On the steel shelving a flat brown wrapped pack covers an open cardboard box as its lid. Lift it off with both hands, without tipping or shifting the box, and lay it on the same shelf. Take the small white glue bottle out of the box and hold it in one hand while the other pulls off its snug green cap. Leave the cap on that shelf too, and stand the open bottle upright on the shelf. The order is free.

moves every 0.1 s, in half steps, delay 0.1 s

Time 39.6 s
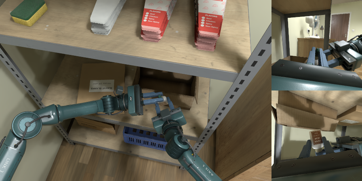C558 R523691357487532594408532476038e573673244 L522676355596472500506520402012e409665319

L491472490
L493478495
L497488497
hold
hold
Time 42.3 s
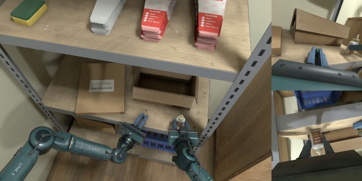C558 R544721349507548587400500508038e575681236 L506727360553500585585500447012e411692317

R500506500 L500506500
R500510500 L500510500
R500510500 L500510500
R500498500 L500500500
hold
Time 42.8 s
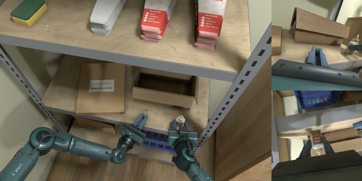C558 R544722349507547588400500508038e575682236 L506728360553500585585500447012e411693316

hold
hold
R500500500
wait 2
R500504500
R500508500
R500512500
R500500500
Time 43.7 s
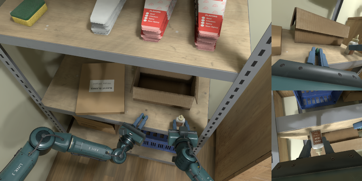C558 R544722349507547588400500508038e575682236 L506728360553500585585500447012e411693316

hold
hold
hold
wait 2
R501500499500500500526 L500500500500500500522
hold
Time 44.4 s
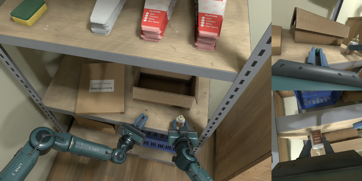C558 R544722349507548587400500508038e575682236 L506728360553500585585500447012e411693316

hold
hold
hold
hold
R499500496 L499498499
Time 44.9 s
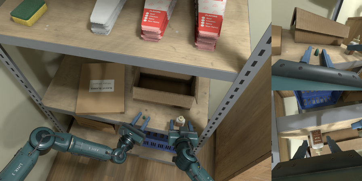C558 R544722349507548587400500508064e575682236 L506728360553500585585500447034e411693316

R498500489 L496496493
R498498477 L491490484
R498498462 L483482472
R495494450 L476476465
R497490446 L474474459
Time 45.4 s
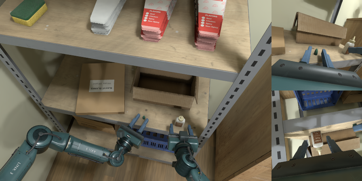C558 R543722343507548587400500508064e576681232 L504725356553500585585500447034e409692317

R499484445 L474472456
R496478445 L471470453
R495476450 L471472453
R498482464 L478480463e488486505
R498490480 L487486480
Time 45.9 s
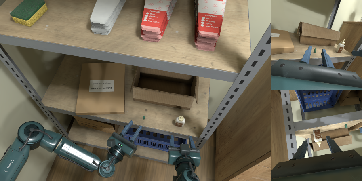C558 R542717329507548588400500508064e577678219 L496718344553500585585500447034e402688320

R499496493 L495494491
R500498497
hold
hold
hold
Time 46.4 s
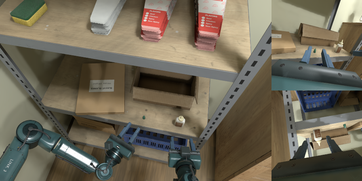C558 R542716327507548587400500508064e577677216 L495717342553500585585500447034e401687320

hold
hold
hold
hold
hold
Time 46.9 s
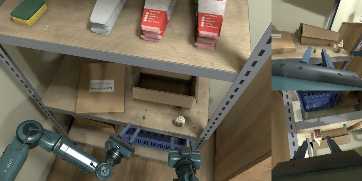C558 R542716327507548587400500508064e577677216 L495717342553500585585500447034e401687320

done
